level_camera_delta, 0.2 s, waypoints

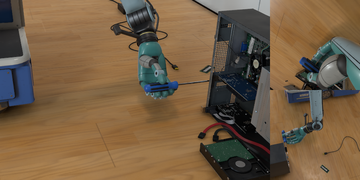R 83 480 921, 36 1 -93, -8 100 -3, 18, tips 18 38 148, 26 75 149, 5 74 149, -15 72 144, -33 71 130. Camera 573, 1 47 88, 100 -3 0

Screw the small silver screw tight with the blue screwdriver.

R505499500500500500485t499519494i499491498m500493497r500498500l500500500
